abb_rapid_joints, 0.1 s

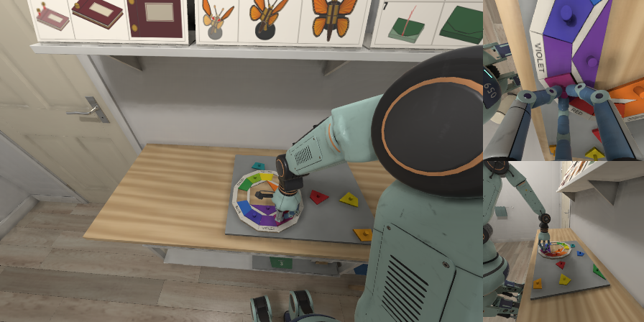R joints -3 12 126 -4 37 48, 327 11 59, -10 -4 -99, 75 -66 -5, 7, tips 0 -11 146, 11 6 146, -9 5 146. Torso joints 211. Base. Camera 55 200 660, 68 -9 -72, -13 -99 0
MoveAbsJ [-3.1,12.5,126.4,-3.7,36.9,47.7], vmax, fine, tool0;
g_MoveTo 6.9;
Set_thumb [0.0,-10.8,145.7];
Set_index [11.5,6.3,145.9];
Set_middle [-9.0,5.3,145.7];
Set_torso [211.0];
Set_base [0.0,0.0,0.0];

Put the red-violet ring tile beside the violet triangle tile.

MoveAbsJ [-2.2,12.3,127.2,-3.5,35.8,44.8], vmax, fine, tool0;
g_MoveTo 0.0;
Set_thumb [0.0,3.8,137.0];
Set_index [-7.8,-5.1,132.8];
Set_middle [9.9,-4.1,133.7];
